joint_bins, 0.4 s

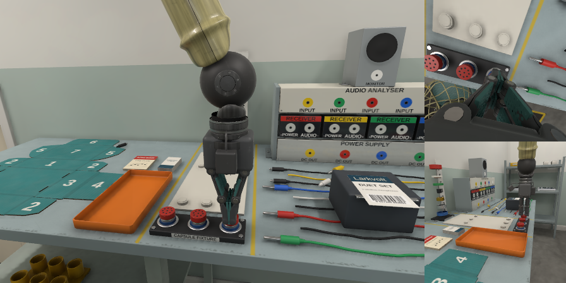R joints 137 14 -48 130 -113 25 96, 380 -592 52, 0 -1 -100, -46 -89 1, 0. Torso joints 616. Base. Camera 5 -450 316, 91 -27 -31, -29 -96 -3

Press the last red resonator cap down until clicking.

129 123 124 130 126 133 130 0 128 128 128 128
